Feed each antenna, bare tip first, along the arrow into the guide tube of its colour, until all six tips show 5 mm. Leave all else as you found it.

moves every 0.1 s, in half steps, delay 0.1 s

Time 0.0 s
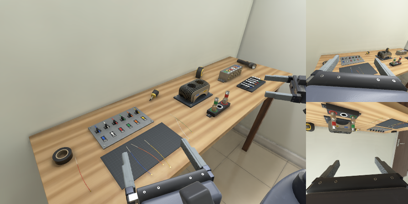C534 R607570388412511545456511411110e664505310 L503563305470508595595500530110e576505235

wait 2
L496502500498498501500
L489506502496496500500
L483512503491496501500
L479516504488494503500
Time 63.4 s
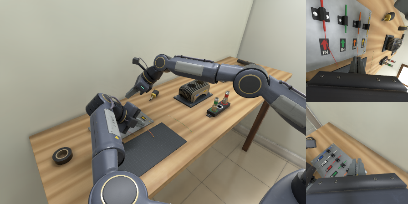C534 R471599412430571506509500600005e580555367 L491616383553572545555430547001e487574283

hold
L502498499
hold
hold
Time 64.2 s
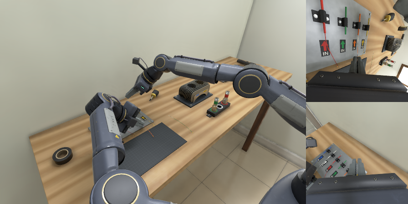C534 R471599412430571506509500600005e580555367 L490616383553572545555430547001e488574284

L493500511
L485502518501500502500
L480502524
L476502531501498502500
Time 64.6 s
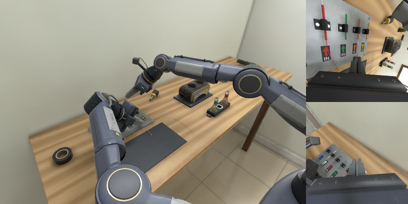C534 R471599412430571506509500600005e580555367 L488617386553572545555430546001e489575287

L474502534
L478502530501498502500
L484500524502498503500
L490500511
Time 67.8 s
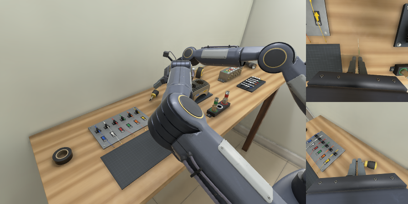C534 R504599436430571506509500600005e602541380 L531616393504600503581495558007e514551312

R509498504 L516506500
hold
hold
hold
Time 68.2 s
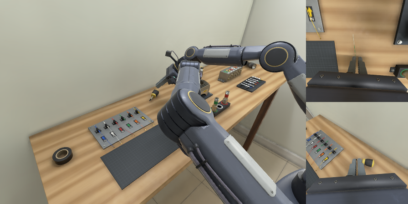C534 R506599437430571506509500600005e604541381 L535617393500600500582500557007e518551317

hold
hold
R498498497 L500498496
L498500497
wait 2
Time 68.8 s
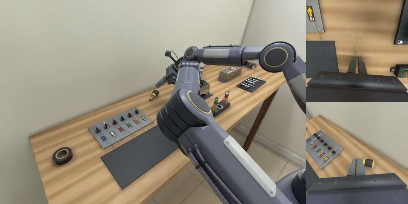C534 R506599437430571506509500600005e604541381 L534617393500600500582500557007e518551316

R501498497 L501498497
hold
L501502497500496500500
L498510497500486500500
L495516496500480500500
L493518497500476500500
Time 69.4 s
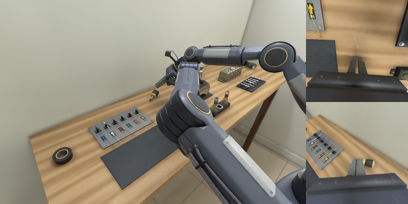C534 R506599437430571506509500600005e604541381 L534618393500600500578500562007e518552316

L496516498500480500500
L499514498
L501510497
hold
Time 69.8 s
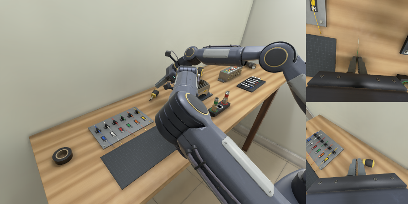C534 R506599437430571506509500600005e604541381 L533622393500600500571500570007e517553317

hold
L501502497500500500497
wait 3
L502502499
hold
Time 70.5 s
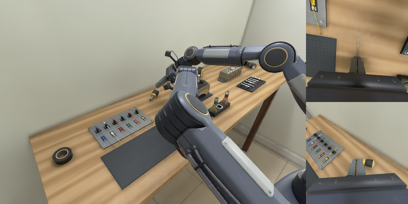C534 R506599437430571506509500600005e603541381 L533622393500600500571500570001e517553316

R497498495 L499498498
R478498479 L491484494508502493500
R456498459 L480468486514502484500
R441498445 L459462471521504478500
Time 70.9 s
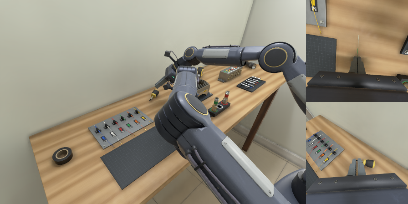C534 R504599436430571506509500600005e602541380 L533621393502600502571498570001e516552315

R435498439 L440464459526504473500
R436498441 L423472451526504473500
R438498444 L412480448526504473500
R439498446 L406488449526504473500
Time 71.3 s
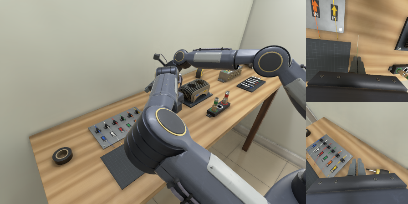C534 R491599424430571506509500600005e594542374 L521614385519597517571474566001e502551297

R440498447 L405494452525502471500
R438500444 L403500456525504471500
R438500444 L405506464526504473500
R441498445 L418510480524504474500
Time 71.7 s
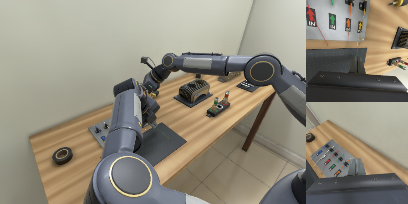C534 R478599413430571506509500600005e585547368 L501613376539586533564449557001e490559278

R449498451 L432514492522502475500
R466498467 L455514506514502484500
R481498481 L470512511
R496496493 L490504511502500499500
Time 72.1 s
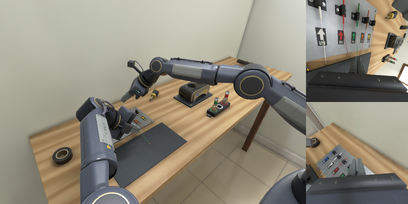C534 R466600403430571506509500600005e577554363 L485616373553572545555431547001e485572275

L498502504500500500500
hold
hold
hold
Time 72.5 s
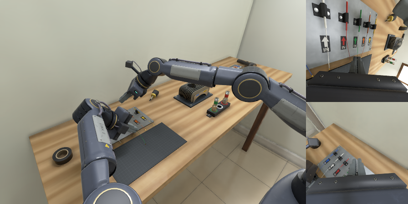C534 R465599403430571506509500600005e576555362 L484616375553572545555430546001e486574277

hold
L505496501
R508500502
hold
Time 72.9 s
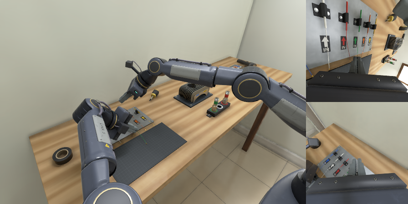C534 R465599403430571506509500600005e576555362 L484616375553572545555431546001e486574277

L503498501
hold
hold
hold
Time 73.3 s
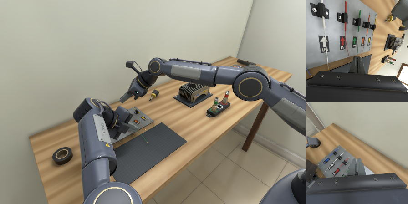C534 R466600403430571506509500600005e577555362 L484616375553572545555431546001e486574277

hold
hold
hold
hold
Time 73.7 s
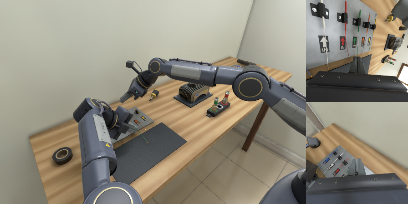C534 R466600403430571506509500600005e577555362 L484616375553572545555431546001e486574277

hold
hold
hold
hold
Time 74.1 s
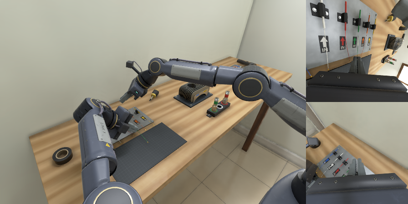C534 R466600403430571506509500600005e577555362 L484616375553572545555431546001e486574277

hold
hold
hold
hold
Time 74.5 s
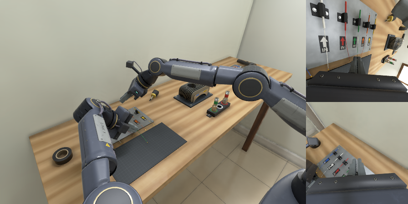C534 R466600403430571506509500600005e577555362 L484616375553572545555431546001e486574277

hold
hold
hold
hold
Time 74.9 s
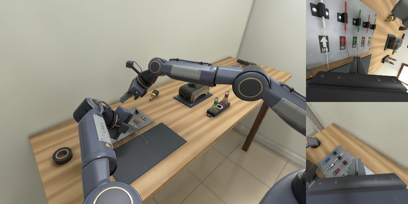C534 R466600403430571506509500600005e577555362 L484616375553572545555431546001e486574277

hold
hold
hold
hold
